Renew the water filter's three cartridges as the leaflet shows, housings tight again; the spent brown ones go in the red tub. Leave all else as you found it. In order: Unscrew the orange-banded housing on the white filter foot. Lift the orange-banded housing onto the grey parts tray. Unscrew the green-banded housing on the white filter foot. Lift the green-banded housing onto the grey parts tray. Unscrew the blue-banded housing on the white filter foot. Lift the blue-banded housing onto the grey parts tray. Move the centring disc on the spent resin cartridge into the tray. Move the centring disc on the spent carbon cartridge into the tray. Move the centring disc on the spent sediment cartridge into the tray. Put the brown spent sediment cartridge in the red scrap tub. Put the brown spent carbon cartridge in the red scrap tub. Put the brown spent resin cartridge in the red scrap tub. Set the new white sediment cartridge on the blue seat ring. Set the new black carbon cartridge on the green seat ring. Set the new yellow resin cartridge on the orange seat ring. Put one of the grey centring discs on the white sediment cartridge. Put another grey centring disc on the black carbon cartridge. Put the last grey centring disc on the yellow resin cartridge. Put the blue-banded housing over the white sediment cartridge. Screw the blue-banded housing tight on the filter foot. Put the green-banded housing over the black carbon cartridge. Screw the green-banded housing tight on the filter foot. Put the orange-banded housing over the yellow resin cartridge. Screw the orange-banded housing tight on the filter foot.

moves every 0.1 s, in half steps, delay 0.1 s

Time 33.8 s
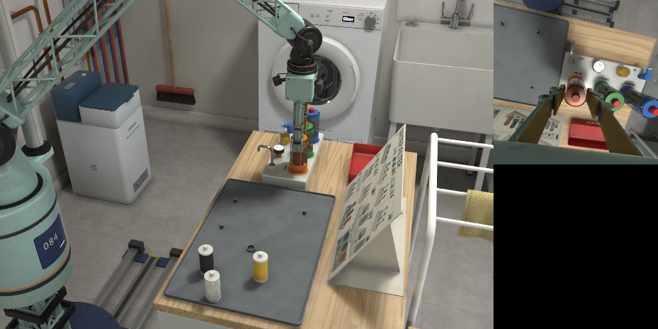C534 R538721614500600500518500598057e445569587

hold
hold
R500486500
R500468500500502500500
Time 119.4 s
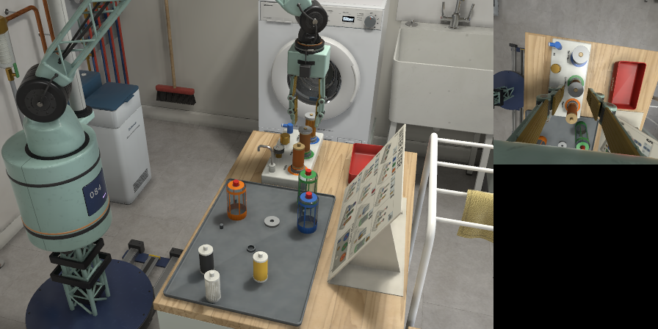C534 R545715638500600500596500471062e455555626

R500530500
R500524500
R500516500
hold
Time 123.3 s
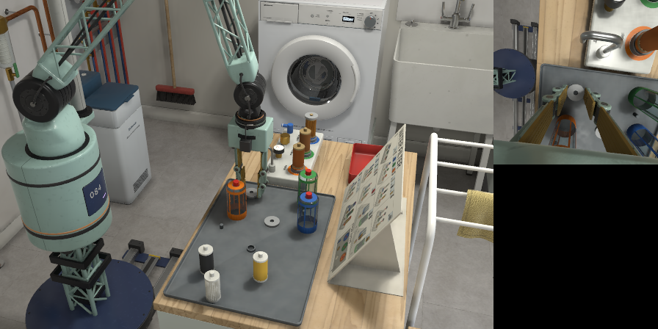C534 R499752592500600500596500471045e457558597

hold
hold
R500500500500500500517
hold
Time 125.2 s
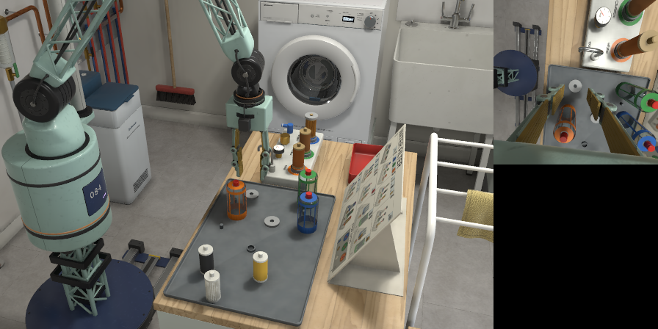C534 R499732592501600500596499471062e441544600

R536420544
R550442565
R562468582
R568484586
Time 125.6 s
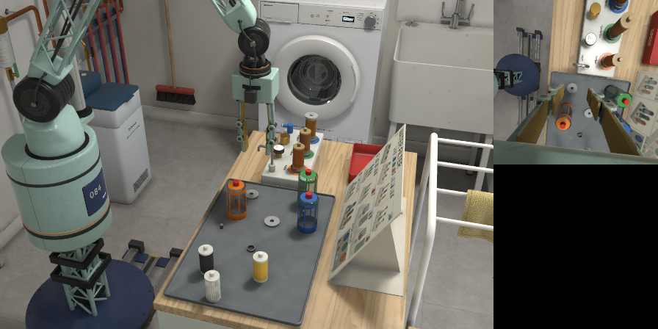C534 R505714600501600500596499471062e431538606

R569494588
R569498590
R569498590
R569498590
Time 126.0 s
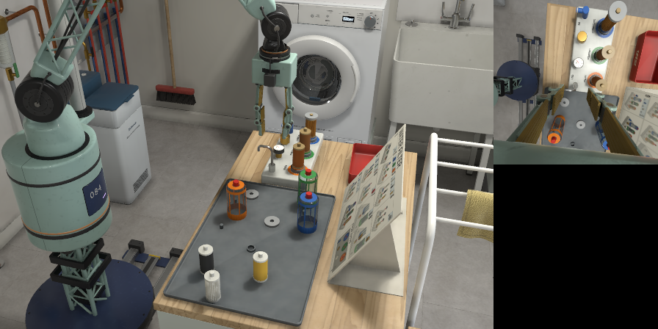C534 R519711618499600499596500471062e438542616

R569498590
R567500590
R569502590
R567502588
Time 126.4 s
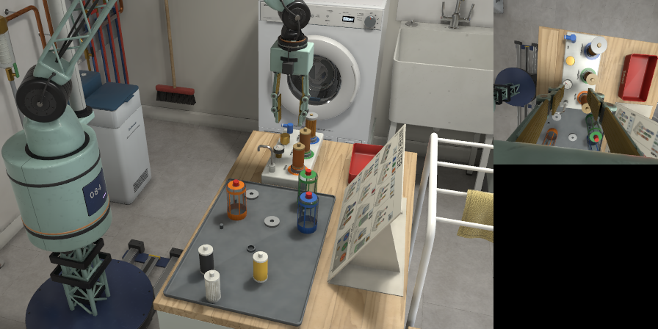C534 R533711636499600499596501471062e446548625

R566504586
R564506581
R555510569
R542514555
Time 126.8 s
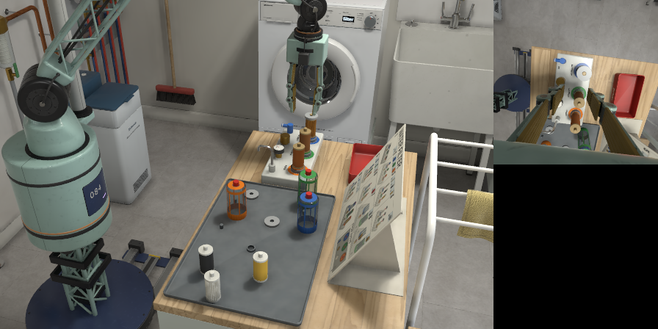C534 R546711654499600499596501471062e454556635

R525518533
R513518519
hold
hold
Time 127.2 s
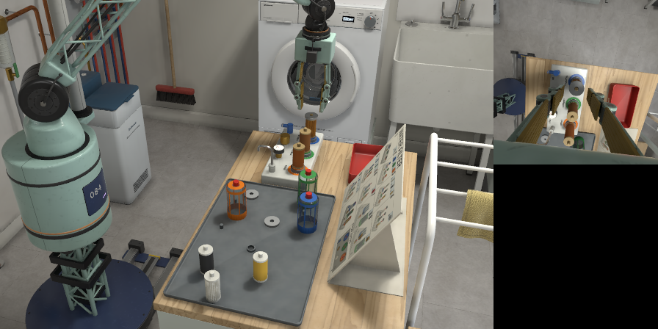C534 R552714662499600499596501471062e459562640

hold
R502500499
hold
hold
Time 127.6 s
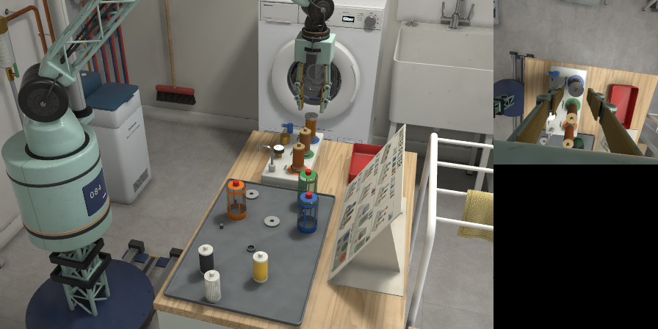C534 R552714662500600500596500471062e459561639

R500508500
R500518500
R500528500
R500528500
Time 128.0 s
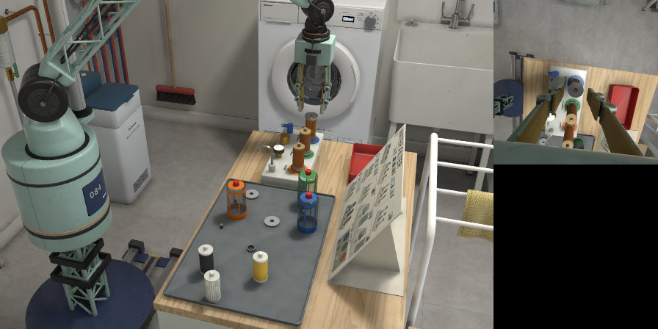C534 R552716662500600500596500471062e459562640

R500522500
R500516500
R500508500
hold
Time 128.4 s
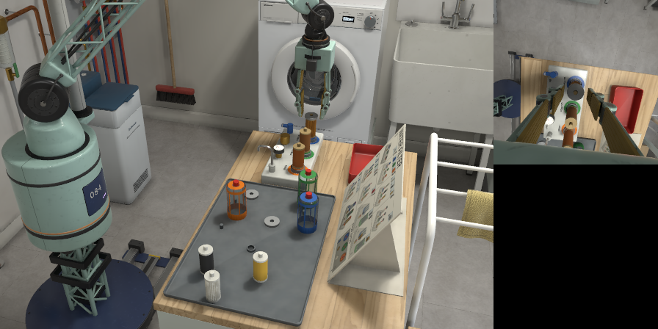C534 R552721662500600500596500471062e461564640

hold
R500500500500500500474
hold
hold
hold
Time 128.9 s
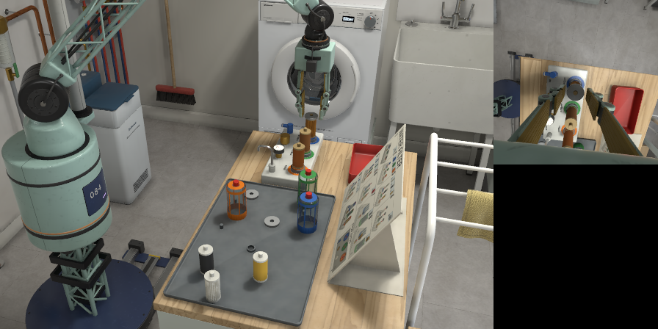C534 R552721662500600500596500471050e462564640

hold
hold
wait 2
R500486500
R499472496
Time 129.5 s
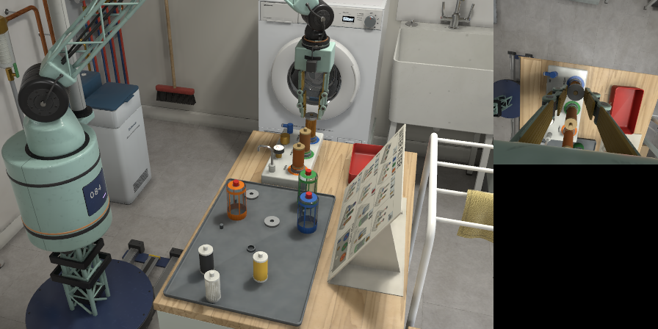C534 R552721662500600500596500471045e462564640

R493456486
R484454468500498500500
R470462441500496500500
R458476415501496502500
